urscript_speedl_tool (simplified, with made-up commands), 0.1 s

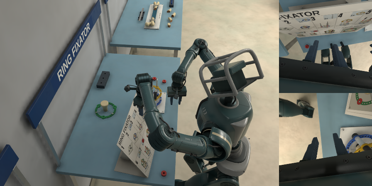R 193 1115 1067, -1 100 1, -100 -1 -4, 39. L -6 944 849, -1 100 0, 55 0 83, 36. Base. Camera 1245, -2 69 72, 100 3 0

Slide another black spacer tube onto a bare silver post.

right: speedl(in_tool([0.000, 0.000, 0.000, 0.00, 0.00, 0.00]), a=5)
right: rq_move(165)
left: speedl(in_tool([0.000, 0.000, 0.000, 0.00, 0.00, 0.00]), a=5)
left: rq_move(172)
set_base([0.033, -0.052, 0.52])
